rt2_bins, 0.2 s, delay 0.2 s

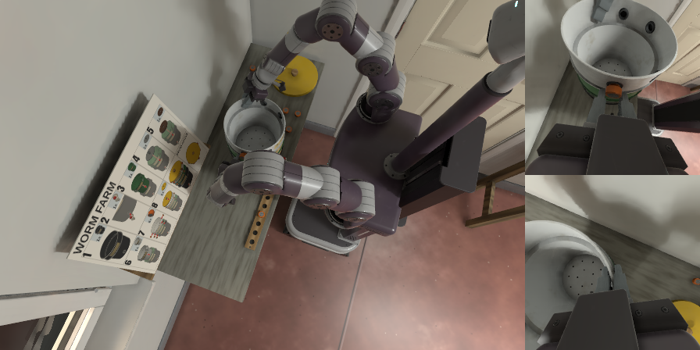R 516 -95 282, 41 28 -87, 58 -81 1, 10. L 441 124 277, 3 -76 -65, -100 -3 0, 26. Base. Camera 225 455 1310, 12 -28 -95, -94 -35 -2

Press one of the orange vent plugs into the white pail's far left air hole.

0 128 130 128 128 128 128 255 128 125 128 127 128 128 255 128 128 128
